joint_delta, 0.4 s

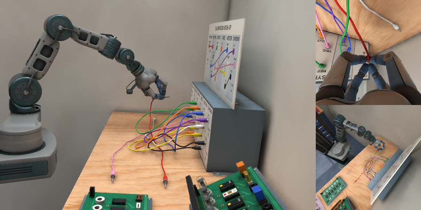R joints -84 80 20 98 -1 14 -46, 665 207 168, 74 6 -67, 41 74 53, 8, tips 0 -18 155, 18 0 155, 0 9 151, -9 0 152. Torso joints 549. Base. Camera 87 -1054 447, 40 89 -23, 92 -39 6

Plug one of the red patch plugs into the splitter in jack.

R537376566372742583615492t500515491i475500485m500485489r515500489 B500500500
